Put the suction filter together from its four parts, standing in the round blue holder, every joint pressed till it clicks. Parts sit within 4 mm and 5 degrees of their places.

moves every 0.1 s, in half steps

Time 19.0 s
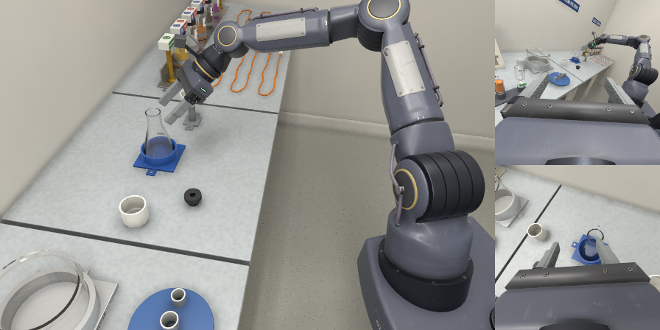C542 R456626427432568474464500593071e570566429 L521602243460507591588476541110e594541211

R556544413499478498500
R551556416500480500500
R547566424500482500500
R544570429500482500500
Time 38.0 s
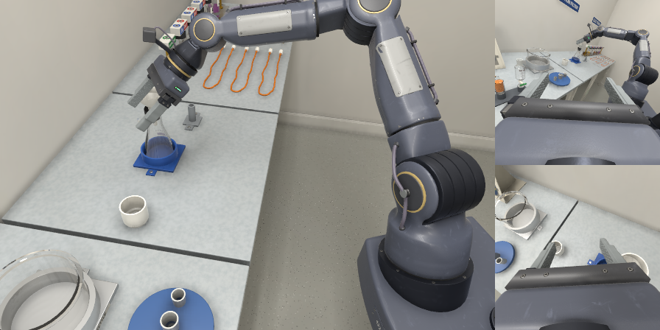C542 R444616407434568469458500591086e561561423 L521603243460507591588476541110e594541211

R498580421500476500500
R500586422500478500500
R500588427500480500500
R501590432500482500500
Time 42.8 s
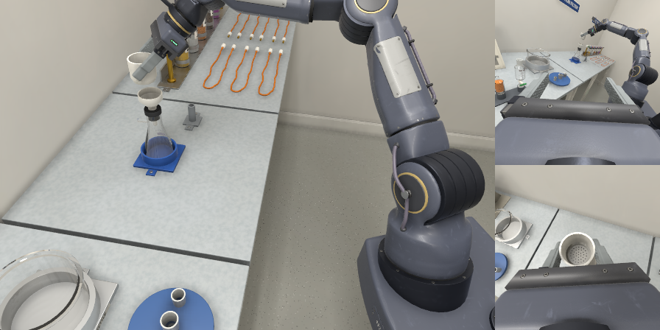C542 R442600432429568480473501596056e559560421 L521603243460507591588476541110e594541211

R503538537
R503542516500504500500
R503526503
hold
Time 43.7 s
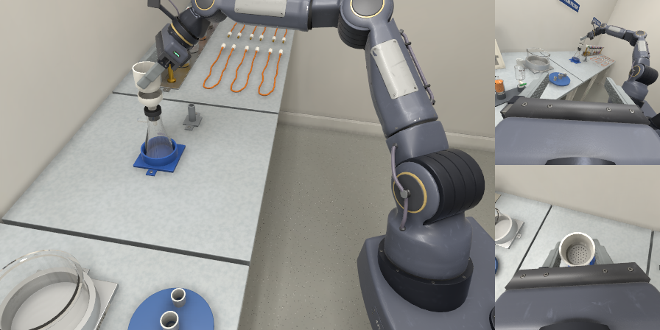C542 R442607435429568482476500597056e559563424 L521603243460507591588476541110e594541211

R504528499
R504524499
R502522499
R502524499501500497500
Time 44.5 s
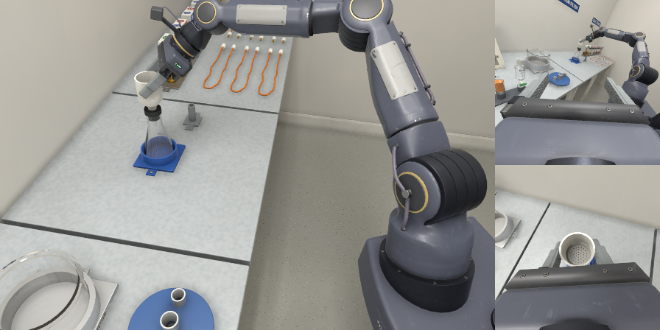C542 R442613435428568483477500597056e559565425 L522603243460507591588476541110e594541211

hold
R502522499499500496500
R502510499
R502496499499500498500
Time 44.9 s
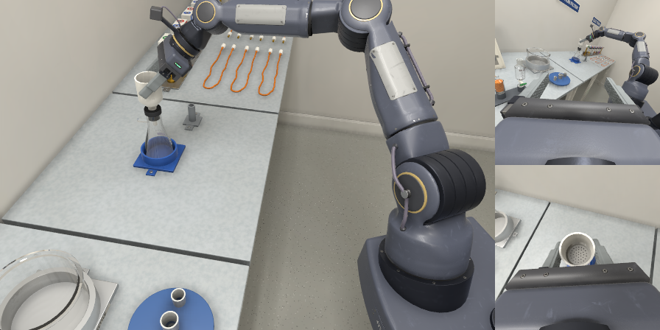C542 R442613435429568483477500597056e559565425 L521603243460507591588476541110e594541211

R502486499
R502484499
hold
R504492499
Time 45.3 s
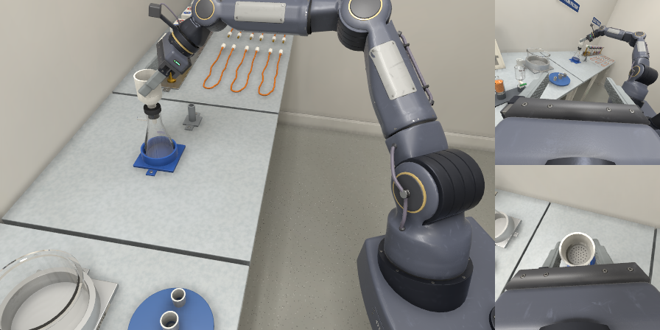C542 R442612435429568483477500597056e559564425 L521602243460507591588476541110e594541211

hold
hold
R504502499
R504508499500500500530
R502508499
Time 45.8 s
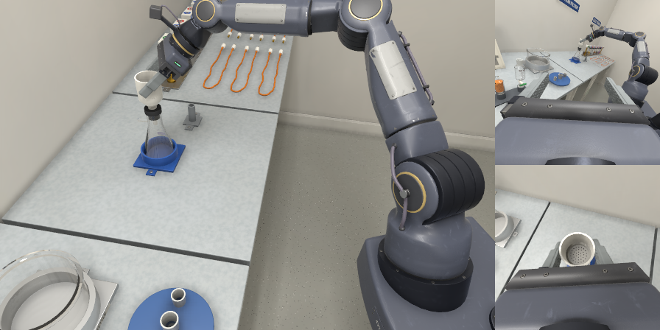C542 R442613436429568483477500597056e559565425 L521602243460507591588476541110e594541211

hold
hold
hold
hold
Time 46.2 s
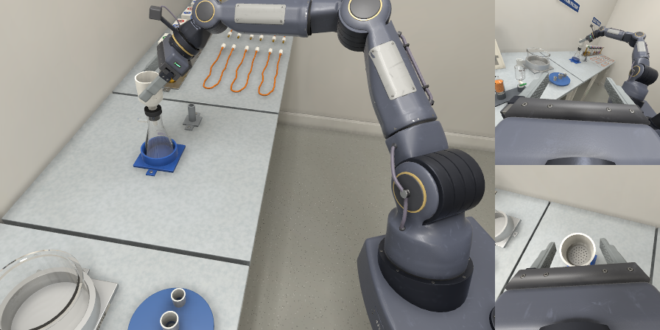C542 R442613435429568483477500597086e559565425 L521602243460507591588476541110e594541211

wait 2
R515486501
R529472505
R547454510
R559442513
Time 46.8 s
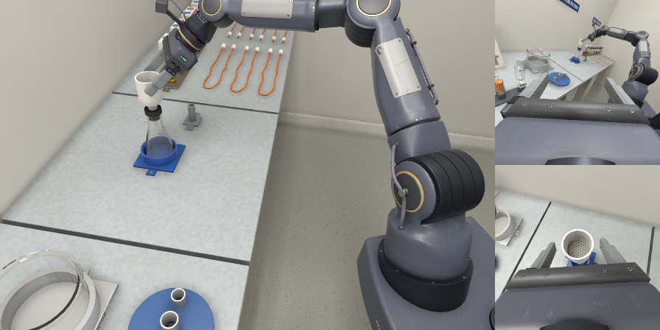C542 R447609437429568483477500597086e564561424 L521602243460507591588476541110e594541211

R566430515
R566428515
R564428515
R561432514
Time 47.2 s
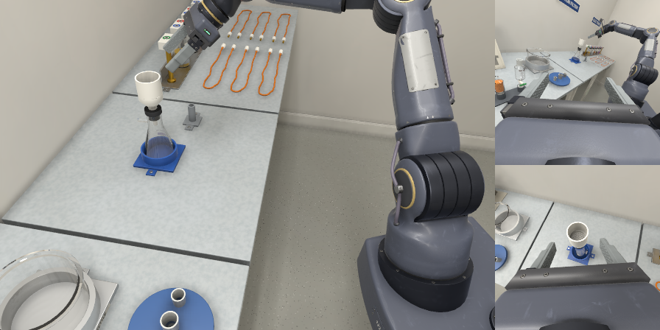C542 R460594440429568483477500597086e574553420 L521602243460507591588476541110e594541211

R550444511
R538458509
R522476503
hold
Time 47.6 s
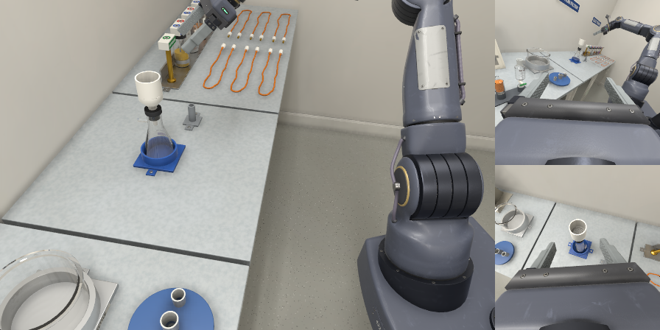C542 R468586442429569483477500597086e580549417 L521603243460507591588476541110e594541211

hold
hold
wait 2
R503498501
hold
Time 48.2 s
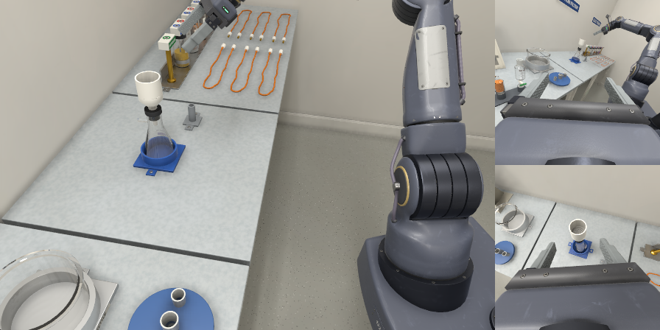C542 R468586442429569483477500597086e580549417 L521603243460507591588476541110e594541211

hold
hold
hold
hold
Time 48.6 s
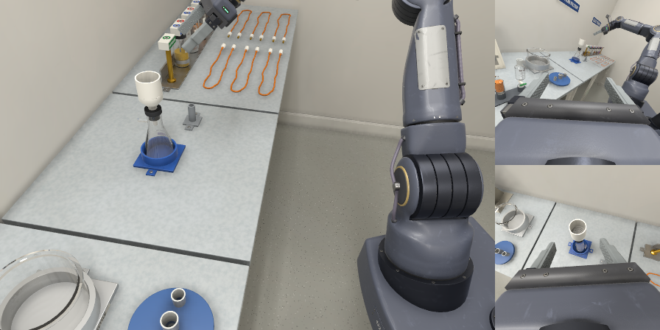C542 R468586442429569483477500597086e580549417 L521603243460507591588476541110e594541211

hold
hold
hold
hold
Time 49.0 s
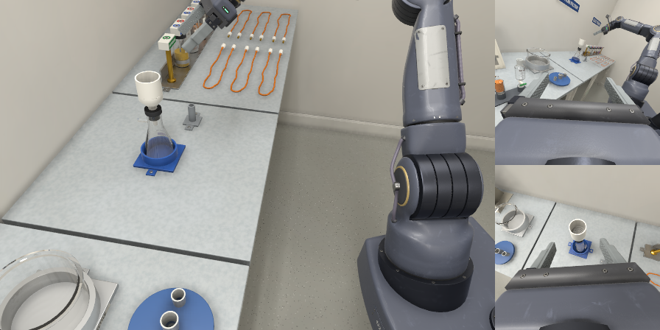C542 R468586442429569483477500597086e580549417 L521603243460507591588476541110e594541211

done
